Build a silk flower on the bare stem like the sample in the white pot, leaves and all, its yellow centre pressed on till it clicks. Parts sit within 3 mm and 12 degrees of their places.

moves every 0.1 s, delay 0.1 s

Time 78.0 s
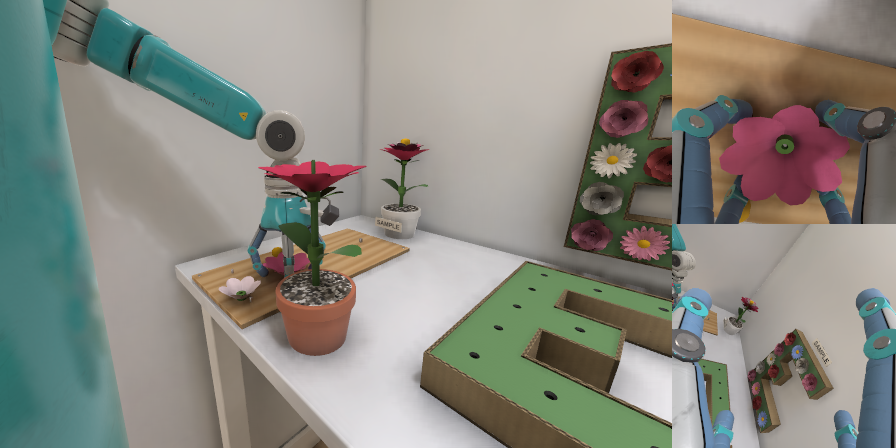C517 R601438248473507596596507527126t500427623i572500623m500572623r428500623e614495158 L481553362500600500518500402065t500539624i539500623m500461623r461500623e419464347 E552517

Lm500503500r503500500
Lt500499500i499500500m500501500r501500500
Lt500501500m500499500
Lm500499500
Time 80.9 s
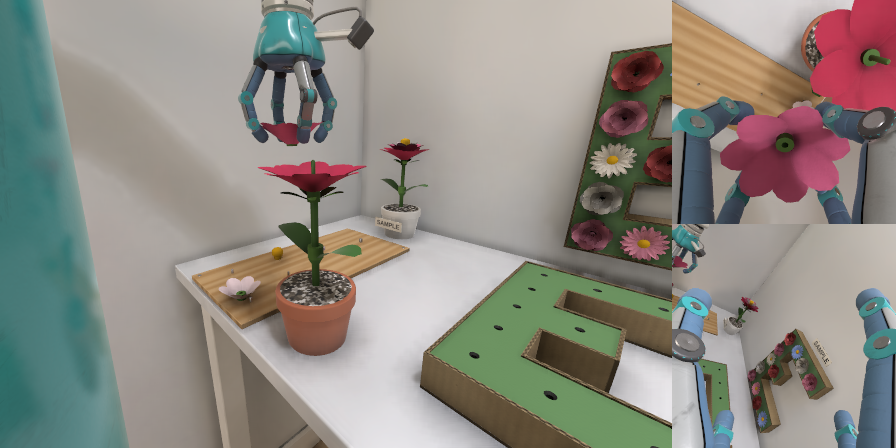C517 R601438248473507596596507527126t500427623i572500623m500572623r428500623e614495158 L488498346499600500548501412062t500538623i538500623m500463623r463500623e416451342 E552517

L516502460500492500500e522500510
L512505468499494500500
L508503478499496500500
L504501488
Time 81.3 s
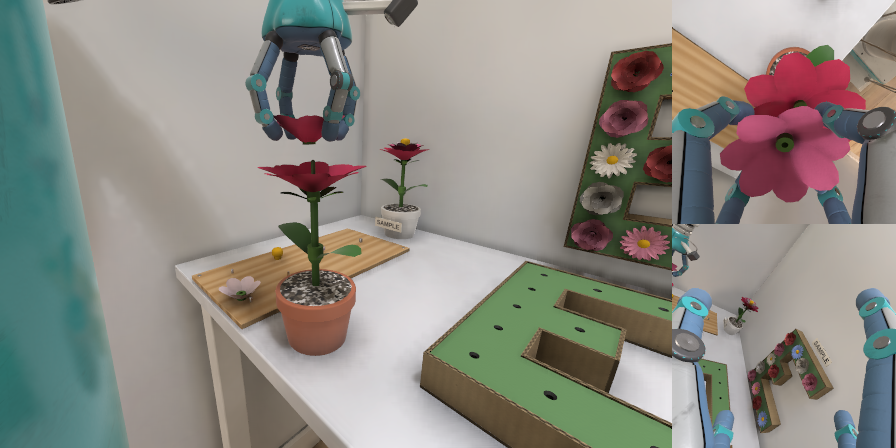C517 R601438248473507596596507527126t500427623i572500623m500572623r428500623e613495158 L494498328498600500559501419062t500538623i538500623m500463623r463500623e426451347 E552517

hold
hold
hold
L498503500
L497507501
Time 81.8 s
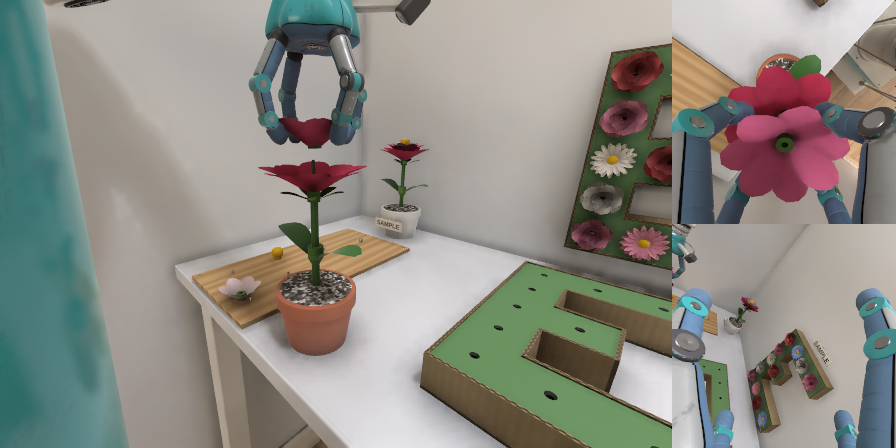C517 R601438248473507596596507527126t500427623i572500623m500572623r428500623e614495158 L495498326498600500559501420062t500538623i538500623m500463623r463500623e426451347 E552517

L498507501
L499505500
L500505499
L499505500
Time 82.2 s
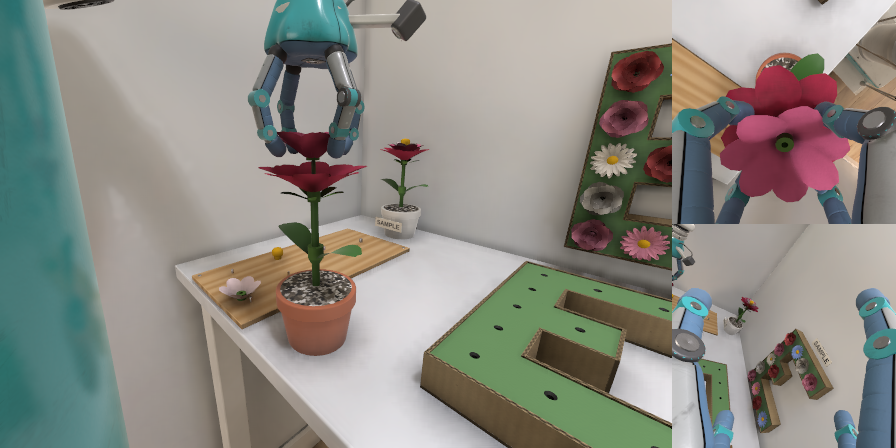C517 R601438248473507596596507527126t500427623i572500623m500572623r428500623e614495158 L495502327498600500559501419062t500538623i538500623m500463623r463500623e426452347 E552517

L499503500
hold
L500499499
hold
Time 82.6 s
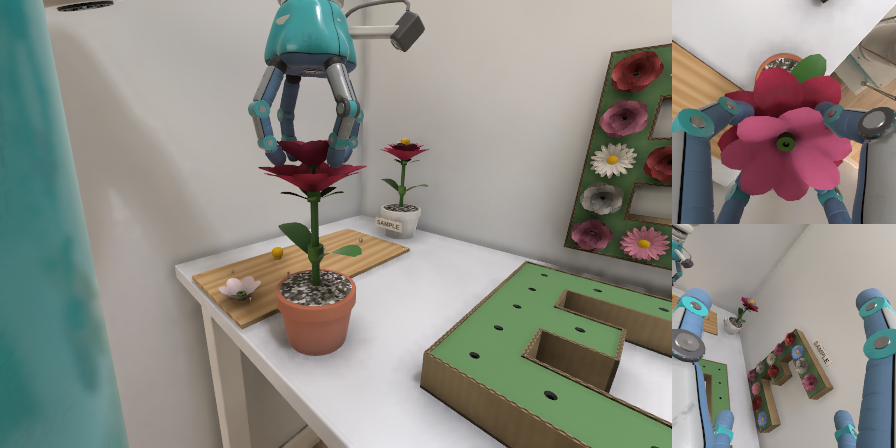C517 R601438248473507596596507527126t500427623i572500623m500572623r428500623e614495158 L495503327498600500559501420062t500538623i538500623m500463623r463500623e426452347 E552517

hold
L499502499
L499506499
hold
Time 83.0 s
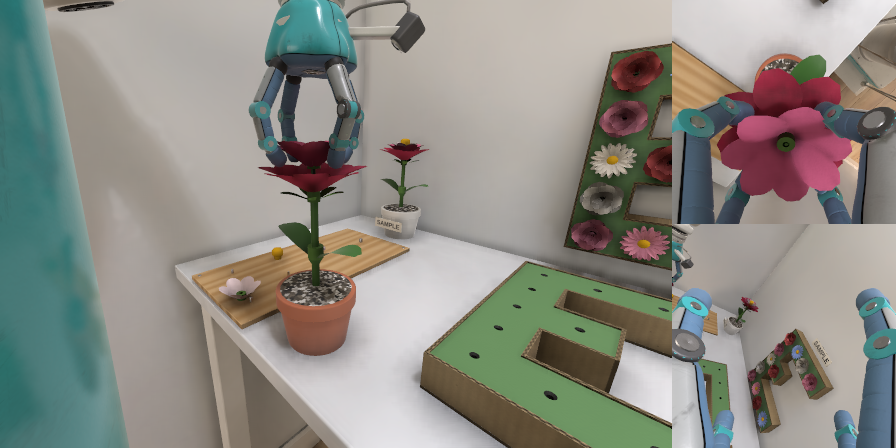C517 R601438248473507596596507527126t500427623i572500623m500572623r428500623e614495158 L495504327498600500559501419062t500538623i538500623m500463623r463500623e426453347 E552517

hold
L500499500
hold
hold
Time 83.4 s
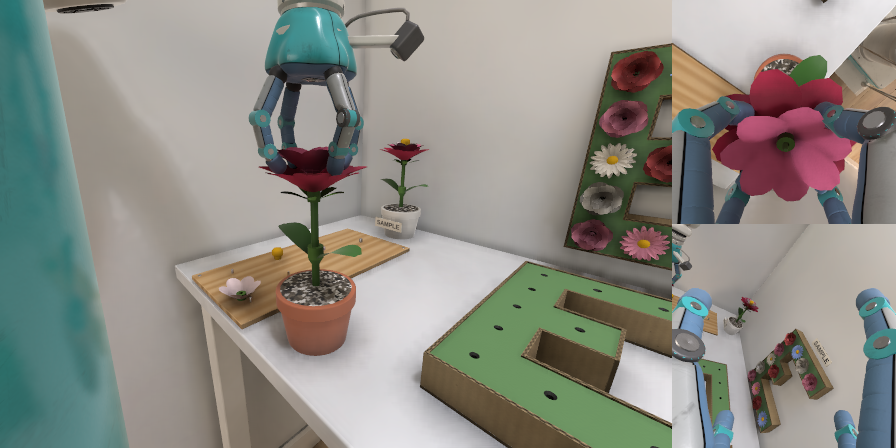C517 R601438248473507596596507527126t500427623i572500623m500572623r428500623e614495158 L495505327498600500559501419062t500538623i538500623m500463623r463500623e426453347 E552517

hold
Lt500510500i509500500m500489500r490500500
L499498500t500518500i515500500m500481500r484500500
L499497500t500520499i515500500m500479499
